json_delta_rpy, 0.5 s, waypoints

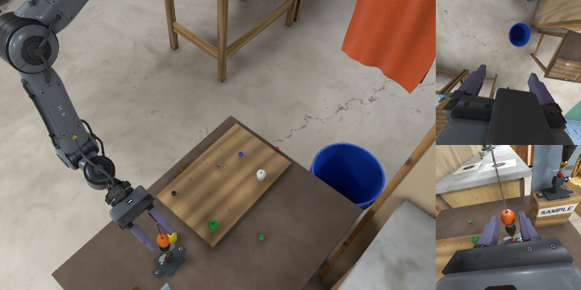R 393 -591 150, 94 0 -33, 0 -100 2, 44. L 541 374 592, 0 0 -100, 0 -100 0, 94. Base. Camera 710 -742 1040, -37 40 -84, 74 68 0

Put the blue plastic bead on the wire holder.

{"right": {"position": {"x": -43.4, "y": 37.0, "z": 0.0}, "rotation": {"roll": 0.5, "pitch": 2.4, "yaw": 0.0}, "grip": 0.30}, "base": {"forward": 0.0, "left": 0.2, "turn_left": 0.0}}
